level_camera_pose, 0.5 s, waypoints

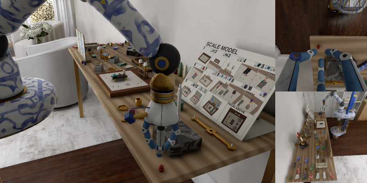R 60 392 506, 0 100 0, 11 0 99, 26, tips 0 -21 147, 18 11 147, -18 11 147. Base. Camera 1231, 0 40 92, 100 0 0
R515598376500600500511500599026t500500500i500500500m500500500 B500500500

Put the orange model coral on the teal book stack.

R516599374500600500511500599026
